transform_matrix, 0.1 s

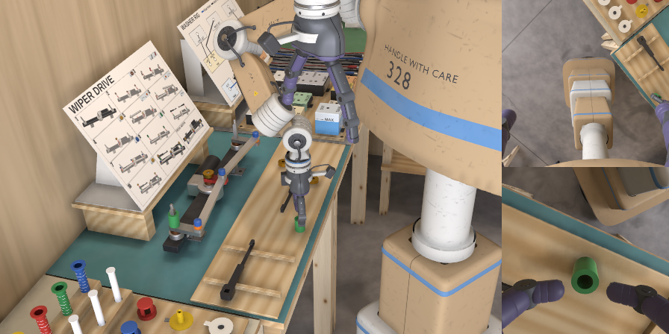R 147 -313 39, 0 -1 -100, 49 87 0, 34, tips 0 -26 130, 0 25 131. L 347 21 526, 0 0 -100, 0 -100 0, 126, tips 0 75 146, 0 -74 147. Base. Camera 802 607 915, -42 -73 -54, -84 54 -7
right matrix: -0.870 0.493 0.002 0.147 0.493 0.870 -0.006 -0.313 -0.005 -0.004 -1.000 0.039; gripper: 0.034; thumb: 0.000 -0.026 0.130; index: 0.000 0.025 0.131
left matrix: 1.000 -0.001 -0.001 0.347 -0.001 -1.000 0.002 0.021 -0.001 -0.002 -1.000 0.526; gripper: 0.126; thumb: 0.000 0.075 0.146; index: 0.000 -0.074 0.147
base: 0.000 0.000 0.000

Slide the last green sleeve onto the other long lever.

right matrix: -0.870 0.492 0.004 0.147 0.492 0.870 -0.004 -0.313 -0.005 -0.002 -1.000 0.020; gripper: 0.035; index: 0.000 0.025 0.130
left matrix: 1.000 -0.001 -0.002 0.347 -0.001 -1.000 0.003 0.021 -0.002 -0.003 -1.000 0.526
